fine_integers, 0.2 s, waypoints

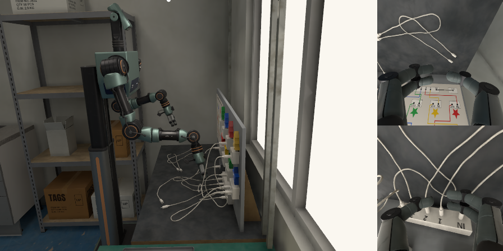R 514 -305 76, 24 -23 -94, 1 97 -24, 22, tips 0 -20 129, 12 19 130, -12 20 131. L 334 261 220, 37 0 -93, 1 100 0, 22, tips 0 20 129, 12 -19 131, -12 -19 130. Base. Camera 454 -1618 740, -1 96 -27, 100 0 -3
51436,-30536,7586,-207,28817,-3501,2212,0,-1986,12940,1152,1917,13043,-1152,1955,13060,33437,26144,21976,131,27619,-28,2202,0,1993,12927,1151,-1908,13059,-1152,-1930,13045,0,0,0

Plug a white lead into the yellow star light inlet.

45902,-30657,8207,1090,28897,-3381,2186,0,-1977,12941,1152,1893,13036,-1152,1973,13030,33488,26150,21958,136,27617,-6,2176,0,2056,12961,1152,-1930,13080,-1152,-1917,13066,-2,-6,-1
